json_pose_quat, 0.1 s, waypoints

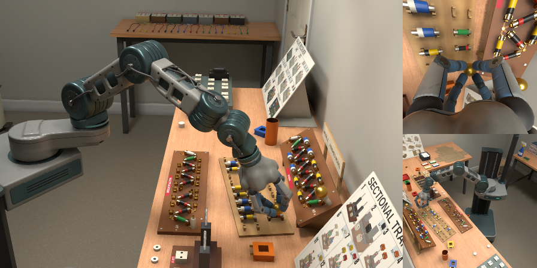R 345 -661 81, 33 -33 -88, -5 -94 34, 22, tips 0 -21 156, 21 0 156, 0 20 156, -20 0 156. Base. Camera -587 -1161 794, 70 57 -44, 64 -77 1
{"arm": {"position": [0.345, -0.661, 0.081], "rotation": [0.172, 0.970, 0.007, 0.169], "gripper": 0.022, "thumb": [0.000, -0.021, 0.156], "index": [0.021, 0.000, 0.156], "middle": [0.000, 0.020, 0.156], "ring": [-0.020, 0.000, 0.156]}, "base": [0.000, 0.000, 0.000]}

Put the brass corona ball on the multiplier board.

{"arm": {"position": [0.339, -0.655, 0.103], "rotation": [0.170, 0.970, 0.003, 0.172], "gripper": 0.008, "thumb": [0.000, -0.010, 0.151], "index": [0.001, 0.000, 0.145], "middle": [0.000, 0.001, 0.146], "ring": [-0.002, 0.000, 0.146]}}
